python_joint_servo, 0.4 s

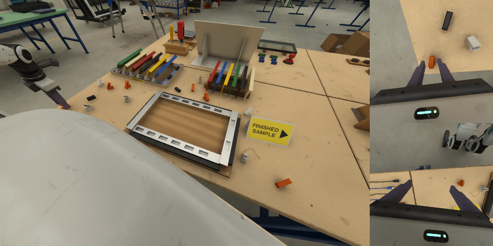R joints 107 73 -92 113 -80 101 -138, 390 -350 168, 0 0 -100, 0 100 0, 128. L joints 42 106 -78 57 111 -60 140, 157 834 35, -3 20 -98, 16 -97 -21, 42. Torso joints 363. Base. Head 35 52. Camera 132 43 475, 51 35 -79, 57 -82 0
right.servo_j([1.860, 1.267, -1.608, 1.979, -1.395, 1.754, -2.414])
right.gripper.move(0.128)
left.servo_j([0.731, 1.848, -1.370, 0.999, 1.945, -1.051, 2.443])
left.gripper.move(0.042)
torso.move(0.363)
base.move(0.000, 0.000, 0.000)
head.move(0.609, 0.904)

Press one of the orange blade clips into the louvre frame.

left.servo_j([0.727, 1.837, -1.382, 0.995, 1.943, -1.034, 2.447])
